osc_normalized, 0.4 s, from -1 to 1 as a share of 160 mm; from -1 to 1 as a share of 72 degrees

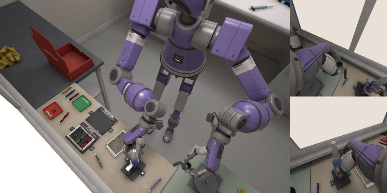R 575 23 970, 51 37 -77, 58 -81 0, 18, tips 13 24 124, 16 69 125, 6 45 64, -10 42 57. L 540 224 1079, 36 -55 -75, -84 -54 -1, 20, tips 15 -29 124, 21 -65 125, 4 -64 126, -12 -60 122. Base. Camera 751 128 1737, -51 -22 -83, -45 89 4

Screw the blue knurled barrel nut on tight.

[-0.003, 0.015, 0.005, 0.004, -0.004, -0.401, 0.95, 0.000, 0.000, 0.000, 0.000, 0.000, 0.000, 0.000, 0.000, 0.000, 0.000, 0.010, -0.009, 0.000, 0.000, 0.000, 0.000, 0.000, 0.000, 0.89, 0.000, 0.000, 0.000, 0.000, 0.000, 0.000, 0.000, 0.000, 0.000, 0.000, 0.000, 0.000, 0.000, 0.000, 0.000]
